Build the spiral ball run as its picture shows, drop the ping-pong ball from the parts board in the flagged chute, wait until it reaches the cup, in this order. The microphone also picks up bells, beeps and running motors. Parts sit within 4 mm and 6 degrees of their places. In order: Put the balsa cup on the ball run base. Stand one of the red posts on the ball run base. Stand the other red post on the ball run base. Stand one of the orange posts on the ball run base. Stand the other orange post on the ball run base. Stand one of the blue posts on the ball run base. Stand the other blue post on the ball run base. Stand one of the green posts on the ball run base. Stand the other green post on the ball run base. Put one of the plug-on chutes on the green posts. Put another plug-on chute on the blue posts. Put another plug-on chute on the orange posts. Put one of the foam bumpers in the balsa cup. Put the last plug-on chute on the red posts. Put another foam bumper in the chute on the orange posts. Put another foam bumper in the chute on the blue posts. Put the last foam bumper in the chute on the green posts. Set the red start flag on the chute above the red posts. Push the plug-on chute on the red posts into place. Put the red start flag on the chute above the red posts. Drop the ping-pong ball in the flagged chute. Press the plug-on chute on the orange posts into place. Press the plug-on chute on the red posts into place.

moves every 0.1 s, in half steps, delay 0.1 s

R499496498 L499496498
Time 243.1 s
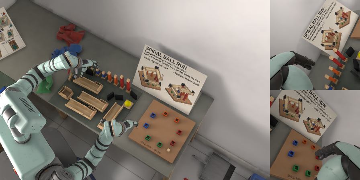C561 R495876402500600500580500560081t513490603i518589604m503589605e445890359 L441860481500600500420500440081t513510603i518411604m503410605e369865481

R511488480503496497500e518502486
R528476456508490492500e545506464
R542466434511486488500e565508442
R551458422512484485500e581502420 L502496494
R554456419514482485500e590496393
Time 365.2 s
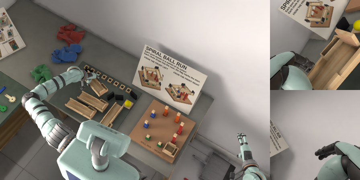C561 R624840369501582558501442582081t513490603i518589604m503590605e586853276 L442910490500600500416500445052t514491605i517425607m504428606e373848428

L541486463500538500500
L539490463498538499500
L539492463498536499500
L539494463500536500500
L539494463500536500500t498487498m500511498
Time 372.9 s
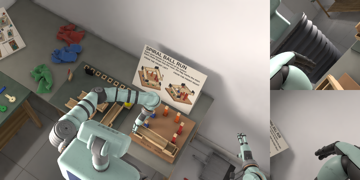C561 R624840369501582558501442582081t513490603i518589604m503590605e586853276 L504906423497600498555503583073t512503604i517416605m503418606e447850442

L399496540
L399498540500498500500
L399498540
L396498541
L396498541500498500500
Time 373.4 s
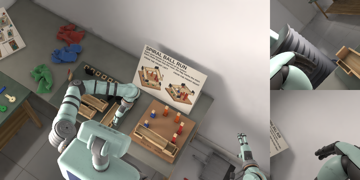C561 R624840369501582558501442582081t513490603i518589604m503590605e586853276 L477905434498600498554503584072t512503604i517418605m503418606e421847447

L398498542
L398498542
L399500540500498500500
L399504540
L401506540502500501500
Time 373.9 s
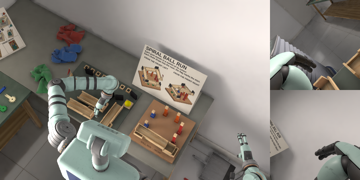C561 R624840369501582558501442582081t513490603i518589604m503590605e586853276 L449906446499600498553502585072t512503604i517418605m503418606e397842444

L403514539502500499500
L406526537502498499500
L415542534
L429556527
L454564517502500501500
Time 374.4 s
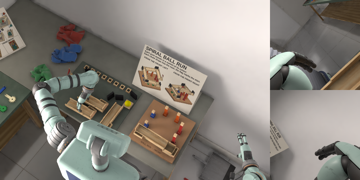C561 R624840369501582558501442582081t513490603i518589604m503590605e586853276 L424914457500600499552501586072t512503604i517418605m503418606e385844437

L478562507
L494536500
L499510498e502516494
hold
hold
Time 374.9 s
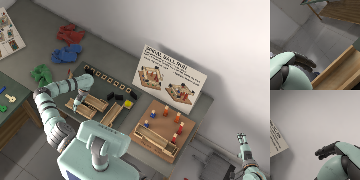C561 R624840369501582558501442582081t513490603i518589604m503590605e586853276 L420924459500600500552500586072t512503604i517418605m503418606e385850435

hold
L500498500
L500504500t501495500i500505500m501504500
L502512499
L503520497m500504500
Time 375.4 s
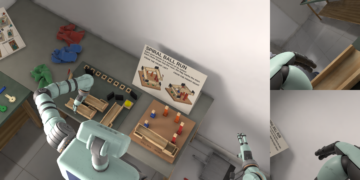C561 R624840369501582558501442582081t513490603i518589604m503590605e586853276 L420926459500600500552500586066t513500605i517422605m504421606e386851435

L499524498t500496500i500504500m500505500
L499520498t500495500i500505500m500505500
L499514498m500505500
L498508499t500495500i501505500m500505500
Lt500496500i501505500m500505500
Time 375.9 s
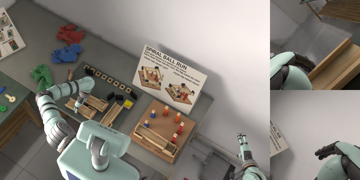C561 R624840369501582558501442582081t513490603i518589604m503590605e586853276 L420931459500600500552500586055t513494605i517427605m503427606e387855435

Lt499500500i501500500m500500499
Lt500494500i500503500m500501499
Lt501488500i499506500m500503500
Lt501483499i499509500m500505500
L502480499500498500500t501485499
L509448498500496500500t501485498i500511499m500507499
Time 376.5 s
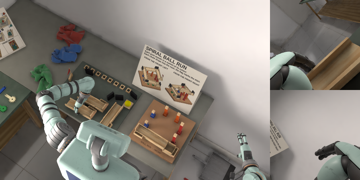C561 R624840369501582558501442582081t513490603i518589604m503590605e586853276 L421930459500600500551500586052t513492605i518428606m503428605e387854435

L526428496500490500500
L551422495500480500500
L570430492500470500500m500506499
L583446491498464499500
L589460492499464498500
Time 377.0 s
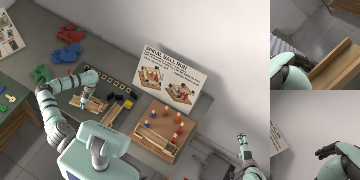C561 R624840369501582558502442582081t513490603i518589604m503590605e586853276 L436912457499600500532500595051t513493604i518430605m503429605e390844440

L589468492499464498500
L589474490498464499500
L589478490500464500500
L589482490501462498500
L589484490501462498500
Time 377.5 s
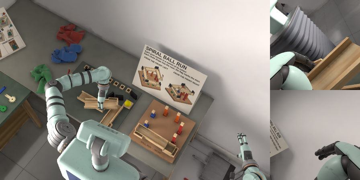C561 R624840369501582558501442582081t513490603i518589604m503590605e586853276 L461906454499600500498500600051t513493604i518430605m503429605e402845445

L589484492501464498500
L589482490501464498500
L589484490501462498500
L589484490501462498500
L589484490501464498500
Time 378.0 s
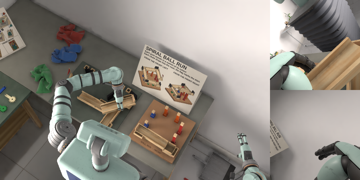C561 R624840369501582558502442582081t513490603i518589604m503590605e586853276 L485902452499600500464500593051t513493604i518430605m503429605e415847446

L589484490501464496500
L589484490501464496500
L589484492501462498500
L587486492501462498500
L587490490501464498500
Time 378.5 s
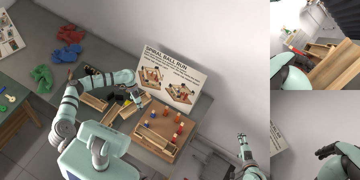C561 R624840369501582558502442582081t513490603i518589604m503590605e586853276 L510899449499600499434500575051t513493604i518430605m503429605e429848446

L587494490501464498500
L585502491502464499500
L568514493503470497500
L540530496501482496500
L517530498501492498500
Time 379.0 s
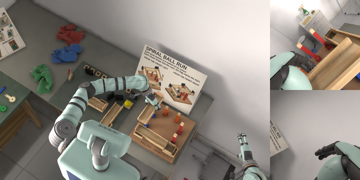C561 R624840369501582558502442582081t513490603i518589604m503590605e586853276 L530903447499600499416500554051t513493604i518430605m503429605e442850443

hold
hold
hold
L499498498
hold
hold
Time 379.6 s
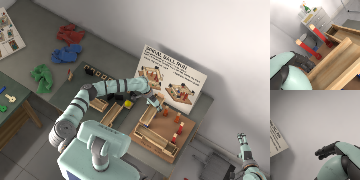C561 R624840369501582558502442582081t513490603i518589604m503590605e586853276 L531905447500600500415500553051t513493604i518430605m503429605e443852443

L498498499
hold
hold
L495498495501500498500
L492500492503500497500
L493502494
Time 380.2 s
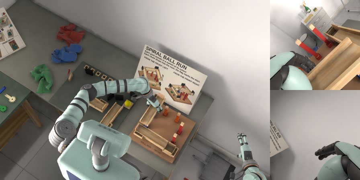C561 R624840369501582558502442582081t513490603i518589604m503590605e586853276 L531905446501600501415500553051t513493604i518430605m503429605e442852443

L494502498
L496506499
L498512499
L498514499t502484499i499509500e507502498
L498514499
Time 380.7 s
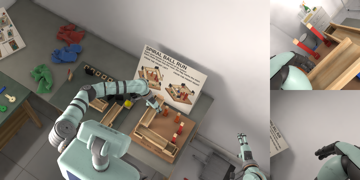C561 R624840369501582558502442582081t513490603i518589604m503590605e586853276 L530909446501600501415500553051t513493604i518429605m503429605e442853442

L499514498501500502500
L501512496503500505500
L501506498
hold
hold
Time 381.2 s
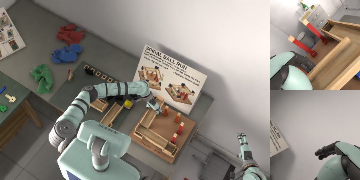C561 R624840369501582558502442582081t513490603i518589604m503590605e586853276 L531912446499600502415498553051t514493604i517429606m503429605e444854442

Lt500488499i500507499m501504499
L496496499t500496500i500502500m500501500
Lt500501500i500499500m500499500
L498494499t500501500i500499500m500499500
L498492499t500502500i500498500m500498500
L496488499500498500500t500502500i500498500m500497500
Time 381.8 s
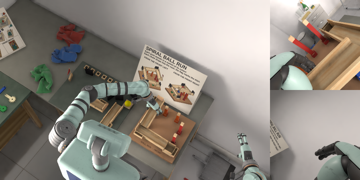C561 R624840369501582558502442582081t513490603i518589604m503590605e586853276 L531911446499600502415498553055t514495604i517427606m503427605e444854442

L485466502500494500500t500506500i500494500m500494500
L471444507500488500500t499508500i500492500m500492500
L449456512500478500500
L429478517498468499500
L421494519498464499500
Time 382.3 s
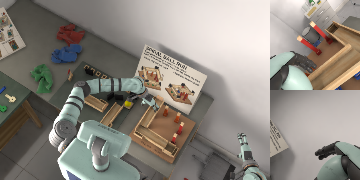C561 R624840369501582558501442582081t513490603i518589604m503590605e586853276 L521902449499600502407498538072t513503604i517419606m503419605e429848447

L421502519498462499500
L423506517498462499500
L423508519500464500500
L423510519500464500500
L421512519498464499500
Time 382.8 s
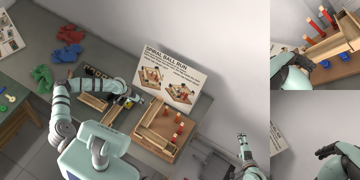C561 R624840369501582558501442582081t513490603i518589604m503590605e586853276 L499905455499600501400499502072t513504604i517419606m503419605e406845446

L421514519498464499500
L423514519500464500500
L423514519500462500500
L423514519500462500500
L423514519500464500500
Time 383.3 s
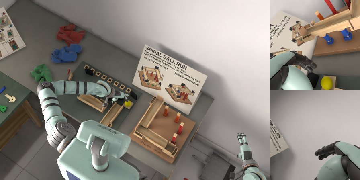C561 R624840369501582558501442582081t513490603i518589604m503590605e586853276 L478909461499600500406499467072t513504604i517419606m503419605e388843439

L421514519500464500500
L421514519500462500500
L423516519500462500500
L423518519500464500500
L423520519500464500500
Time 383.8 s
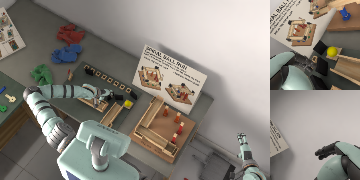C561 R624840369501582558501442582081t513490603i518589604m503590605e586853276 L457914467500600499424500436072t513504604i517419606m503419605e374840431

L423524517502462501500
L425528518502464501500
L438536515500470500500
L454540511500478500500
L474528506502488501500
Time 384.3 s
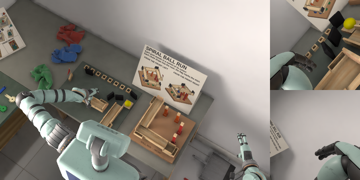C561 R624840369501582558501442582081t513490603i518589604m503590605e586853276 L439923471501600499446500416072t513504604i517419606m503419605e368842424

hold
hold
hold
hold
L499508498t500497500i500502500m500503500
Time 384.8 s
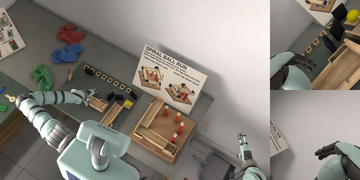C561 R624840369501582558501442582081t513490603i518589604m503590605e586853276 L438925472500600500448500415072t513504604i517419606m503419605e368844424

L499518498t500495500i500504500m500505500
L498522499t500495500
L498522499t500495500i500504500m500505500e509512504
L501516498t500495500i500504500m500505500e507508504
L501510498t500495500m500505500e504510501
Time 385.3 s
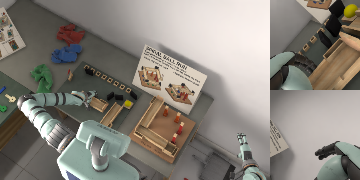C561 R624840369501582558501442582081t513490603i518589604m503590605e586853276 L438931472500600500448500415060t513497605i517424606m503425605e369847424

L499504498t500495500i500504500m500505500e502508501
L498500499t500495500i500504500m500505500e502502501
Lt499500500m500500499e502500501
Lt500501500i500504500m500499500
Lt500496500i500501500m500502500
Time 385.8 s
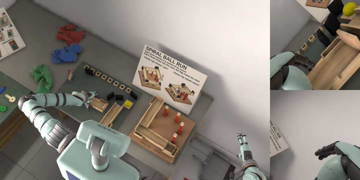C561 R624840369501582558501442582081t513490603i518589604m503590605e586853276 L438932472500600500448500415055t513495604i517428606m503428605e369848424

L499492498t500489500i500504500m500504500
L502464499t501482499i500508500m500506500
L511434497m500506499
L529418493i500509499m500507499
L551418488i500510499
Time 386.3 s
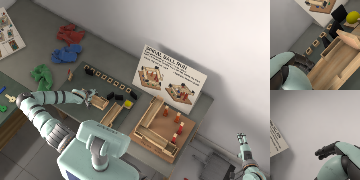C561 R624840369501582558501442582081t513490603i518589604m503590605e586853276 L441920471500600501448501415051t513492605i517429606m503428605e368841425

L568430485
L581442482
L589452482
L594462481
L596470480
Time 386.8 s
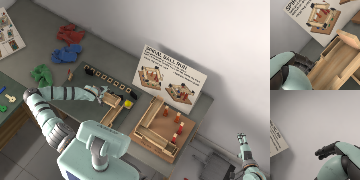C561 R624840369501582558501442582081t513490603i518589604m503590605e586853276 L464905466500600500448500415051t513493605i518429605m503429605e380845433

L597474478
L597478478
L599480478e593526532
L599480478
L596478480
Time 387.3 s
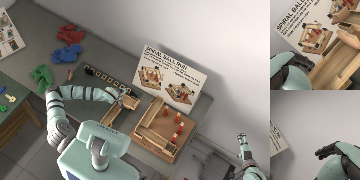C561 R624840369501582558502442582081t513490603i518589604m503590605e586853276 L492900460500600500448500415051t513493605i518429605m503429605e404854442

L596478480
L597480478
L595480477
L594480479
L596480480
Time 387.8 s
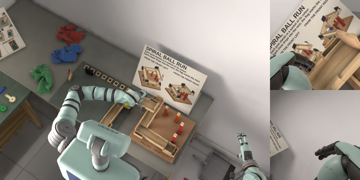C561 R624840369501582558502442582081t513490603i518589604m503590605e586853276 L520895454500600500448500415051t513493605i518429605m503429605e433856443

L596480480
L594480479
L594482479e596476473
L596484480
L596488482
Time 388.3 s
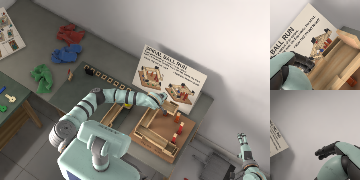C561 R624840369501582558502442582081t513490603i518589604m503590605e586853276 L547890448499600500448499415051t513493605i518429605m503429605e460851435

L589494482
L579504483
L551520488
L524532496
L506522502
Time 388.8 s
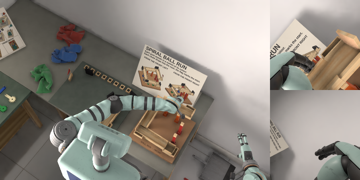C561 R624840369501582558502442582081t513490603i518589604m503590605e586853276 L566895444499600500448500415051t513493605i518429605m503429605e478847422

L498506501
hold
hold
hold
hold
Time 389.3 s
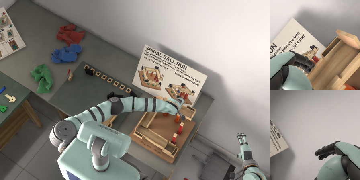C561 R624840369501582558502442582081t513490603i518589604m503590605e586853276 L566896444500600500448500415051t513493605i518429605m503429605e478848422

hold
L494496500
hold
hold
hold
L494498498498502501500
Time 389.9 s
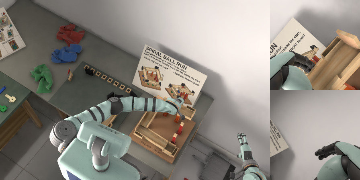C561 R624840369501582558501442582081t513490603i518589604m503590605e586853276 L566896444500600500448500415051t513493605i518429605m503429605e478848422

L492500498
L494500500
L496502501
L496506499
L497510497
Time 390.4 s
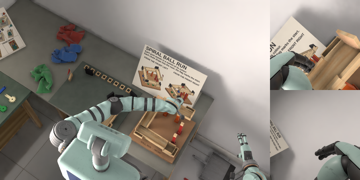C561 R624840369501582558501442582081t513490603i518589604m503590605e586853276 L565897444499600499447499415051t513493605i518429605m503429605e477849422

L497514497
L496514499
L497514497502500499500
L495514495505500497500
hold
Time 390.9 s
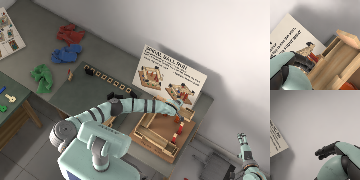C561 R624840369501582558502442582081t513490603i518589604m503590605e586853276 L565902444500600500447500415051t513493605i518429605m503429605e477851421

hold
L496496499
hold
Lt500488499i500507500m500505499
Lt500496500i500502500m500502500
L496494499t500501500i500499500m500499500
Lt500501500i500499500
L496494499t500502500i500498500m500498500
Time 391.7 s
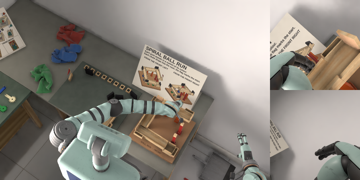C561 R624840369501582558502442582081t513490603i518589604m503590605e586853276 L565902444500600501447501415054t513494605i518428605m503428605e477851421

L498492499t500502500i500497500m500497500
L496488501t500506500i500494500m500494500
L487464503i500494500m500494500
L471444509500496500500e477482531
L441456522500490500500
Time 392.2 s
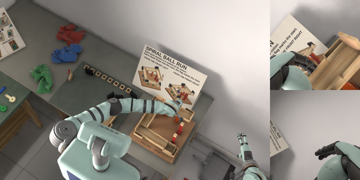C561 R624840369501582558502442582081t513490603i518589604m503590605e586853276 L563897444501600501447501415066t513500605i518422605m503422605e474849426

L412478535500486500500
L401496540498484499500
L399508540498484501500
L401514538499484502500e421516533
L401516538499484502500
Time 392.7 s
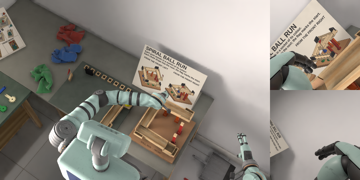C561 R624840369501582558501442582081t513490603i518589604m503590605e586853276 L540895454501600501459502409068t513501605i518421605m503421605e452855438

L401518538498484501500
L401518540498484501500
L399520540499484502500
L399522540499484502500
L403522539498484501500e424500505
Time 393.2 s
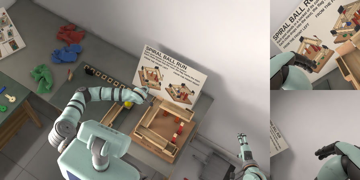C561 R624840369501582558501442582081t513490603i518589604m503590605e586853276 L513900466501600501473501404068t513501605i518421605m503421605e428859442

L406526537498484501500e427496502
L406532535499484502500
L410538534500484500500
L417550532500486500500
L428558529500490500500
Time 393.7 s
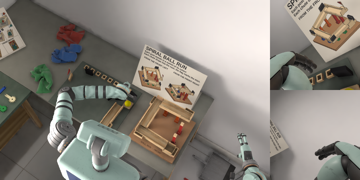C561 R624840369501582558501442582081t513490603i518589604m503590605e586853276 L488910477500600500488500401068t513501605i518421605m503421605e409860441

L452562518500494500500
L475558508500496500500
L489534501
L496510499
hold
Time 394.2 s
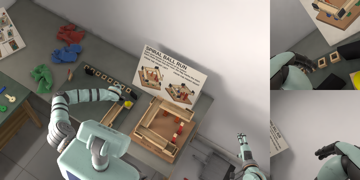C561 R624840369501582558502442582081t513490603i518589604m503590605e586853276 L479924480500600500492500400068t513501605i518421605m503421605e406864438

hold
L500506500t500498500i500502500m500503500
L500516500t500496500i500504500m500505500
L498522499i500504500e510504501
L499522498t500496500i500504500m500505500
